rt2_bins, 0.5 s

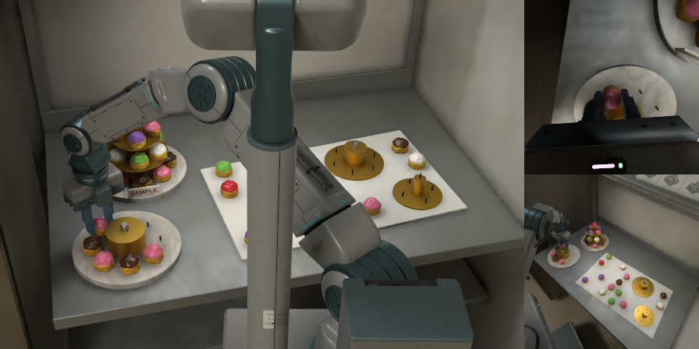R 451 489 43, 0 0 -100, 64 -76 0, 32. Camera -719 163 1068, 79 0 -61, 0 -100 1

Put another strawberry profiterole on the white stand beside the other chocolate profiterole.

0 128 128 120 128 128 128 188
